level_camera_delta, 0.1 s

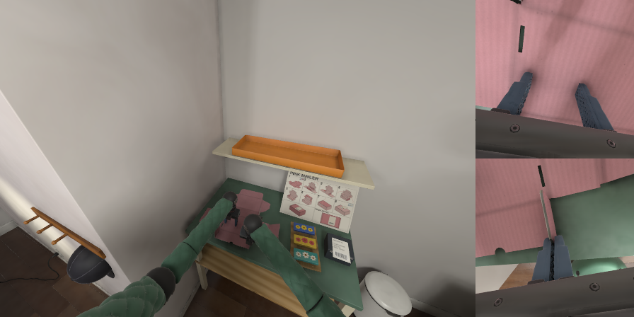R 67 851 546, -1 98 19, 94 7 -32, 2. L -45 895 711, 0 100 0, 94 0 -33, 60. Base. Camera 909, 0 50 86, 100 0 0

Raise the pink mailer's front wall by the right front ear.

R505486519495500502498 L500512498500501500501 B500500500
